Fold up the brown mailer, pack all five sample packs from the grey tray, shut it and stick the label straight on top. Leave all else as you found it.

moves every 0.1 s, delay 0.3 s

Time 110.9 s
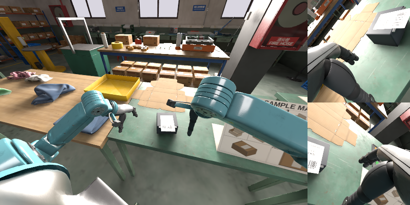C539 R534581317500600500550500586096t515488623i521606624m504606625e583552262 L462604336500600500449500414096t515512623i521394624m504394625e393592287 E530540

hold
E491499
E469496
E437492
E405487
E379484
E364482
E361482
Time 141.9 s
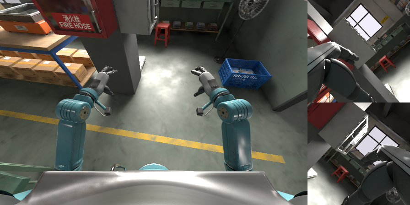C554 R544588343489574566488433573096t515488623i521606624m504606625e568611233 L444588343512574566487567427096t515512623i521394624m504394625e419611236 E500554

B560503560
B562504563
B564504566
B567504568
B569504569
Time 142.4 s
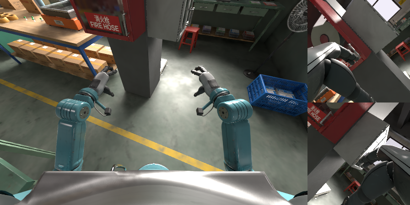C554 R544589343489574566488433573096t515488623i521606624m504606625e568611231 L444588343512574566487567427096t515512623i521394624m504394625e419611236 E500554

B570505570
B571505572
B572505573
B572505573
B572505572
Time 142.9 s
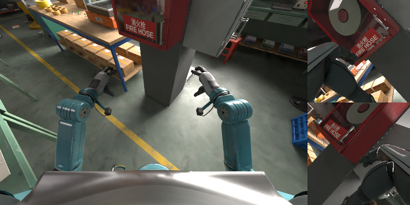C554 R544589343489574566488433573096t515488623i521606624m504606625e568611230 L444588343512574566487567427096t515512623i521394624m504394625e419611235 E500554

B571505572
B570504572
B569504570
B568504568
B567504567
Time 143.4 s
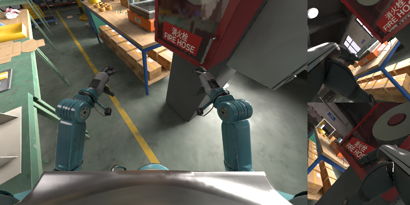C554 R544589343489574566488433573096t515488623i521606624m504606625e568611230 L444588343512574566487567427096t515512623i521394624m504394625e419611235 E500554

B564504565
B561504562
B559503559
B556503556
B552503553
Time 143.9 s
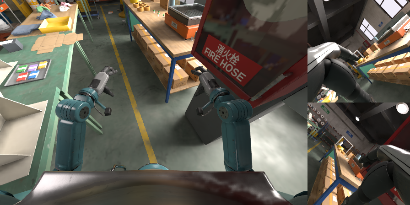C554 R544589343489575566488433574096t515488623i521606624m504606625e568611231 L444589343512574566487567427096t515512623i521394624m504394625e419611235 E500554

B548502549
B544501545
B540501540
B536501536
B531501532
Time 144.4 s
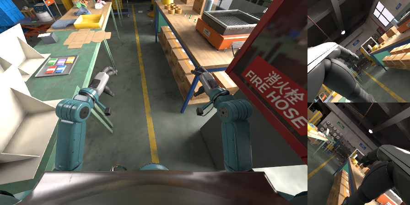C554 R544589343489575566488433573096t515488623i521606624m504606625e568611233 L444589343512574566487567427096t515512623i521394624m504394625e419611236 E500554

B526501527
B522501521
B517500516
B512500512
B506500507
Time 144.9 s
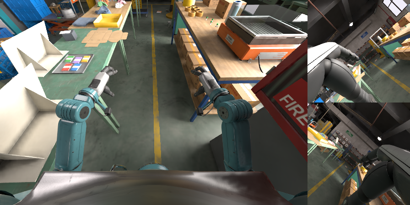C554 R544589343489575566488433573096t515488623i521606624m504606625e568611235 L444589343512574566487567427096t515512623i521394624m504394625e419611237 E500554

hold
hold
hold
hold
hold
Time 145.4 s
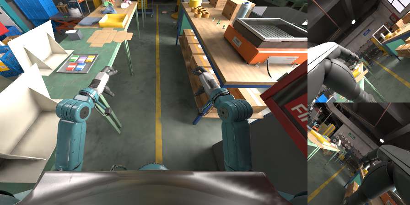C554 R544588343489574566488433573096t515488623i521606624m504606625e568611237 L444588343512574566487567427096t515512623i521394624m504394625e419611237 E500554

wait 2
B501500500
B505500500
B509500500
B513500500
B518499500
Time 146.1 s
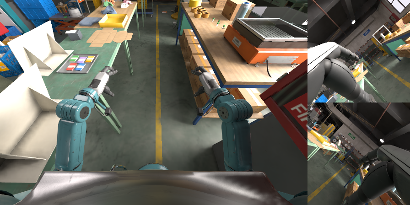C554 R544588343489574566488433573096t515488623i521606624m504606625e568611237 L444588343512574566487567427096t515512623i521394624m504394625e419611237 E500554

B522499500
B525499500
B529499500
B532499500
B536499500
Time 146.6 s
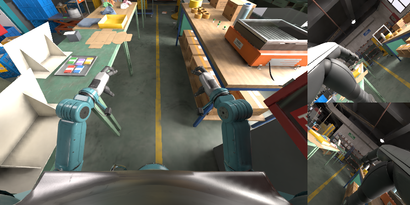C554 R544588343488574566488433573096t515488623i521606624m504606625e568611235 L444588343512574566487567427096t515512623i521394624m504394625e419611236 E500554

B540499500
B543499500
B546499500
B549499499
B552499499
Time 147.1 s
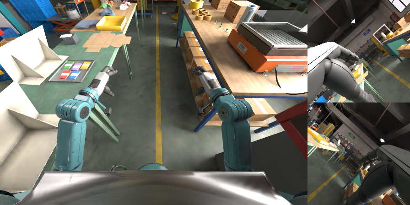C554 R544588343489574566488433573096t515488623i521606624m504606625e568611234 L444588343512574566487567427096t515512623i521394624m504394625e419611235 E500554

B555499500
B558498500
B560498500
B562499500
B565499500
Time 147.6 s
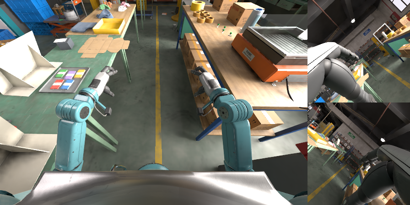C554 R544588343489574566488433573096t515488623i521606624m504606625e568611233 L444588343512574566487567427096t515512623i521394624m504394625e419611234 E500554

B567498500
B568498500
B569498500
B570498500
B571498499
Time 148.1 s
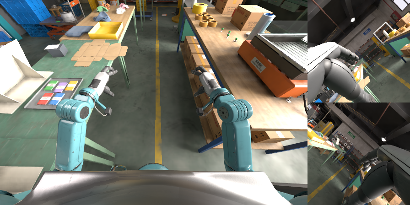C554 R544588343489574566488433573096t515488623i521606624m504606625e568611233 L444589343512574566487567427096t515512623i521394624m504394625e419611233 E500554

B573498499
B573498500
B573498500
B573498500
B574498500
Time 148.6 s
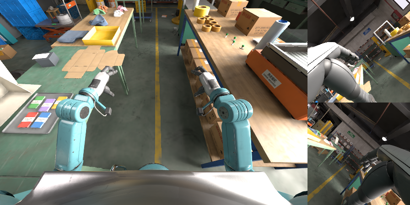C554 R544588343488574566488433573096t515488623i521606624m504606625e568611233 L444588343512574566487567427096t515512623i521394624m504394625e419611233 E500554

B573498500
B572498500
B572498500
B571499499
B569499499
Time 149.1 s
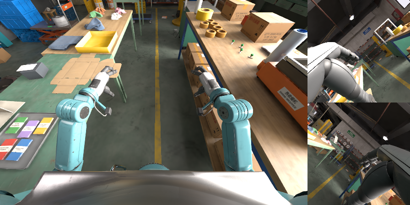C554 R544589343489575566488433573096t515488623i521606624m504606625e568611232 L444589343512574566487567427096t515512623i521394624m504394625e419611233 E500554

B568498500
B567498500
B565498500
B562498500
B560499500
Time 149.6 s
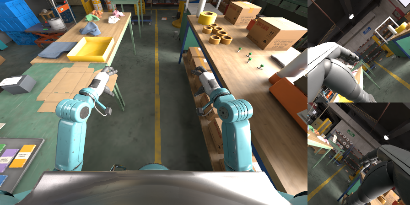C554 R544588343489574566488433573096t515488623i521606624m504606625e568611233 L444588343512574566487567427096t515512623i521394624m504394625e419611234 E500554

B557499500
B555498500
B552498500
B550499500
B547499500
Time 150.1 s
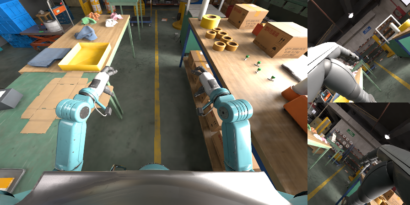C554 R544589343489574566488433573096t515488623i521606624m504606625e568611233 L444589343512574566487567427096t515512623i521394624m504394625e419611234 E500554

B543499500
B539499499
B536499499
B533499500
B529499500
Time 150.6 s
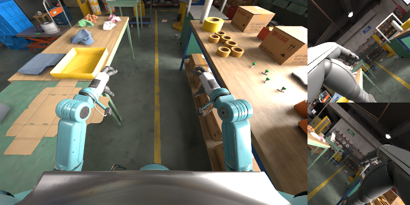C554 R544589343489575566488433573096t515488623i521606624m504606625e568611234 L444589343512574566487567427096t515512623i521394624m504394625e419611235 E500554

B525499500
B521500500
B517500500
B513500500
B509500500
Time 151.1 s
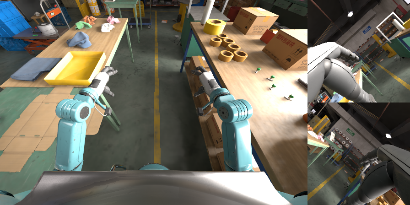C554 R544589343488574566488433573096t515488623i521606624m504606625e568611235 L444589343512574566487567427096t515512623i521394624m504394625e419611236 E500554

B505500500
B502499501
B502499505
B505499512
B508498519
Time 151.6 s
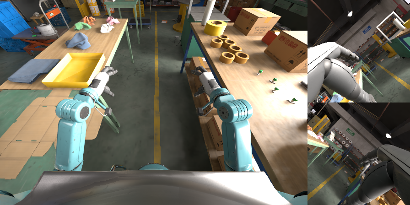C554 R544589343489574566488433573096t515488623i521606624m504606625e568611236 L444589343512574566487567427096t515512623i521394624m504394625e419611237 E500554

B510497525
B513496532
B515496538
B518496544
B520495550
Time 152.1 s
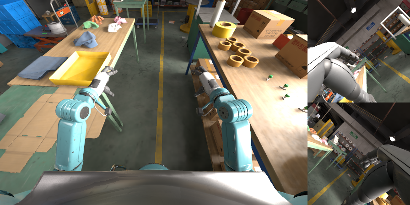C554 R544588343489574566488433573096t515488623i521606624m504606625e568611235 L444588343512574566487567427096t515512623i521394624m504394625e419611238 E500554

B522494555
B524494560
B525494565
B527494569
B529493572
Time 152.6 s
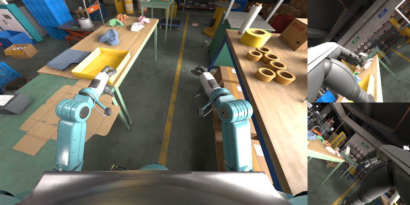C554 R544588343489574566488433573096t515488623i521606624m504606625e568611234 L444588343512574566487567427096t515512623i521394624m504394625e419611238 E500554

B530493575
B531493577
B532493579
B532493581
B532493582
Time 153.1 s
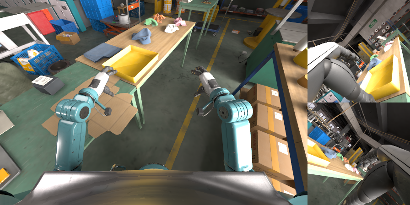C554 R544589343489574566488433573096t515488623i521606624m504606625e567611233 L444588343512574566487567427096t515512623i521394624m504394625e419611238 E500554

B532493582
B532492581
B532492580
B532493579
B531493577
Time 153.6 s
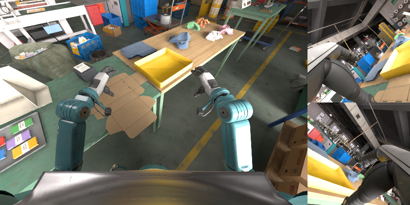C554 R544589343489574566488433573096t515488623i521606624m504606625e568611233 L444588343512574566487567427096t515512623i521394624m504394625e419611238 E500554

B530493575
B528494571
B526494567
B525494563
B523494559
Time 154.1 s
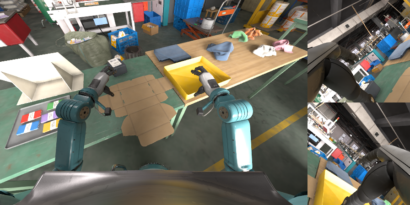C554 R544589343489574566488433573096t515488623i521606624m504606625e568611233 L444588343512574566487567427096t515512623i521394624m504394625e419611238 E500554

B521494554
B519495548
B517496542
B515496537
B512497531
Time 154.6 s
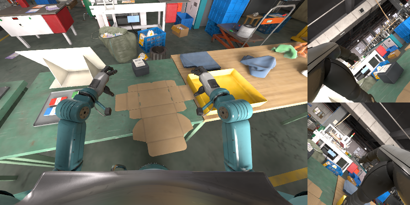C554 R544589343489574566488433573096t515488623i521606624m504606625e568611234 L444588343512574566487567427096t515512623i521394624m504394625e419611238 E500554

B509497524
B506498516
B504499510
hold
hold
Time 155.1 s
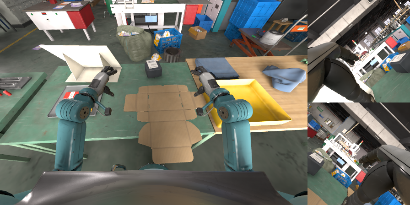C554 R544589343489574566488433573096t515488623i521606624m504606625e568611236 L444589343512574566487567427096t515512623i521394624m504394625e419611237 E500554

hold
hold
hold
B501499500
B506491502
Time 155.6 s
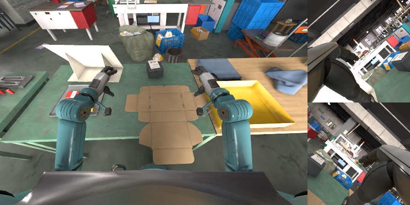C554 R544588343489574566488433573096t515488623i521606624m504606625e568611237 L444588343512574566487567427096t515512623i521394624m504394625e419611237 E500554

B515479504
B523467506
B528460507
B529459508
B526464507
B519474505
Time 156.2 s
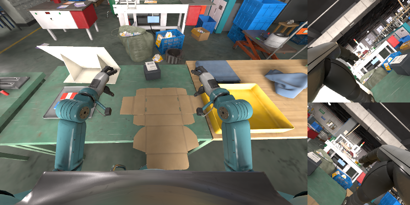C554 R544589343489574566488433573096t515488623i521606624m504606625e566611235 L444589343512574566487567427096t515512623i521394624m504394625e417611236 E500554

B509488502
hold
hold
hold
hold
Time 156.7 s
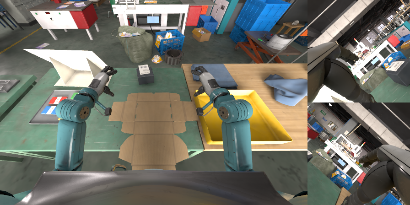C554 R544589343488575566488433574096t515488623i521606624m504606625e567611236 L444589343512574566487567427096t515512623i521394624m504394625e418611237 E500554

hold
hold
R496504499497494497500 L495510484496502494500t500497501i500503501m500504500
R493508498495487494500 L491521469492504488500t500496501i500505501m500505500
R492509497494485492500 L488526464491505485500t500495501m500505500
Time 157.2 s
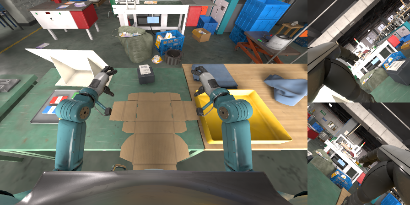C554 R544588343488574566488433573096t515488623i521606624m504606625e568611237 L444588343512574566487567427096t515512623i521394624m504394625e419611237 E500554

R492510497493485492500 L487528465490505485500t500495501i500506500m500505500
R492510497493484493500 L486527463490505485500t500494500i500505500m500505500
R492510497493484493500 L487525459490505485500i500505500m500505500
R492509497493485493500 L489521455490505486500t500496500i500505500m500505500
R492509497493485493500 L491518453491505486500t500495500i500505500m500505500e469459455
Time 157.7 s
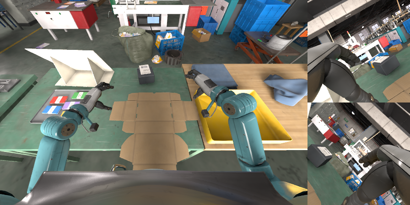C554 R541593341484582555463444574096t515488623i521606624m504606625e581607241 L440601327534578553495558418090t515506625i521402625m504401625e409607219 E500554

R492510498494485493500 L493515452491506485500t500495500i500505500m500505500e466451460
R492510498494485493500 L495514452490506485500t500495500i500505500m500505500e465446469
R492509497494486493500 L494516457490505486500t500496500i500505500m500505500e485462474
R492508498494487494500 L493518463491504487500t500495500i500505500m500505500e511485475
R492509498494487494500 L493518463491504487500i500505500m500505500e524497475
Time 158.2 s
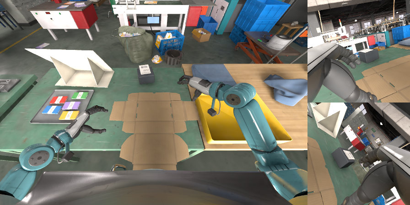C554 R536599339482590539436459565096t515488623i521606624m504606625e593599250 L435610301559573535500543410074t515498624i521410625m504408625e392587195 E500554

R492509498493486493500 L492520460491505486500t500496500i500505500m500505500e525499478
R491510497493485493500 L491522458491506485500t500496500i500505500m500505500
R491509497494485493500 L491522458491506485500t500496500i500505500m500505500
R491509497494485493500 L494525468493505484500t500496500i500505500m500505500
R491510498493485493500 L499530484497505483500t500496500i500505500m500505500
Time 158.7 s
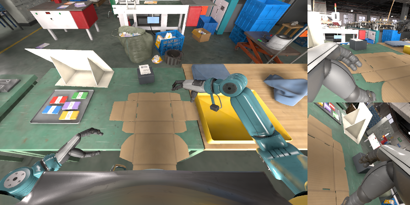C554 R532604337486596524417476550096t515488623i521606624m504606625e596593260 L432620278578560518501527404060t515492624i521418625m504416625e395577181 E500554

R491511498493485492500 L503533498500505483500t500496500i500505500m500505500
R490510498493485492500 L505534504501505483500t500496500i500505500m500505500
R490510497494485493500 L506534505502505483500t500496500i500505500m500505500
R490510497494485493500 L506534505503505483500t500496500i500505500m500505500
R493517501493488494500 L505533505502504484500t500495500i500505500m500505500
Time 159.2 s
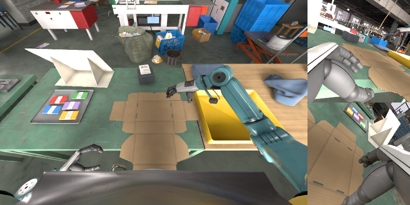C554 R527610335495599509404493525096t515488623i521606624m504606625e592588271 L431634267594534507500521402047t515486624i521425625m504424625e402585183 E500554

R496526507492493497500 L505533505501504485500t500495500i500505500m500505500
R497536512491496498500 L507534503499504489500t500495500i500505500m496504500
R500495500501500500500 L500501502500501498500t500499500i500495500m496500500
Lm495500500
Lm495498500
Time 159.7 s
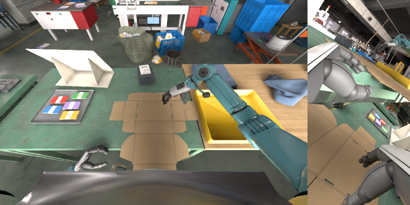C554 R524620336504600496400504505096t515488623i521606624m504606625e584586282 L432645270600509503500530405034t515480624i521433625m509428626e406601203 E500554

hold
hold
L500503501m496497500
L500503500
L500502500m496497500
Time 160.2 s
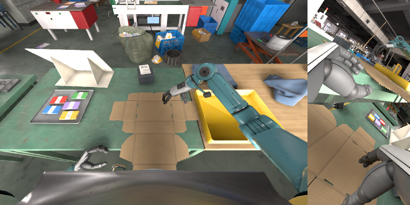C554 R524616335504600498400504505096t515488623i521606624m504606625e585586281 L433644270600506502500532405036t515479624i521428625m506429625e406601204 E500554

Lm496497500
L499501501
L499501500
L499501500m497497501
L499501500
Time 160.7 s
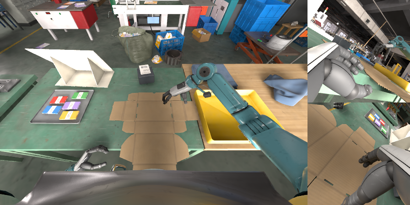C554 R524616335503600498400504505096t515488623i521606624m504606625e585586281 L433643269600506502500532405037t515479624i521427625m504428625e406601203 E500554

L500500499
L500500499
R500507502499500500500 L500500497t500495500i500505500m501504500
R500521505495500500500 L500499491497500499500m502505500
R500532508492499500500 L501498486496500498500t500495500i500505500
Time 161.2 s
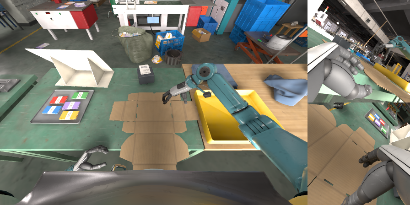C554 R524616335504600498400504505096t515488623i521606624m504606625e585586281 L433643269600506502500531405037t515479624i521427625m502426625e406600202 E500554

R500536509492498499500 L502497484496501498500t500495500i500505500m501505500
R500529507494498499500 L501498488498501498500i500505500m501505500
R500515503 L500499494t499496500i500505500m501505500
L501505499t499496500i500506500m500505500
L503515503499500499500t500496500i500506500m500505500
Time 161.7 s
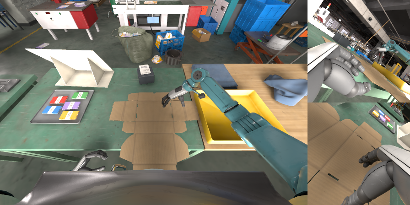C554 R524630337504599487400505503096t515488623i521606624m504606625e579586283 L433641263600504501500526404024t516473624i521434626m504432625e407598197 E500554

L504523506499501498500t500495500i500506500m500505500
L505526506500501498500t500495500i500506500m500505500
L504521505t500495500i500506500m500505500
L502510502500500499500t500495500i500506500m500505500
Lt500495500m500505500
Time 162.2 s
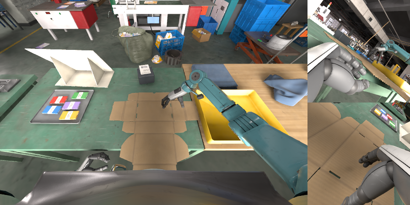C554 R524632338504599486400505502096t515488623i521606624m504606625e577586284 L434648264600501500500526403010t515467625i521443626m504440625e408601202 E500554

L500500500t500495500m500505500
Lt500497499i500503499m500501499
R500504500 L509500500t502483493i499512495m500506497
R500514500 L528500500t504470485i498520490m501510495
R500519500 L543500500t506462478i497526485m501513493e518500487
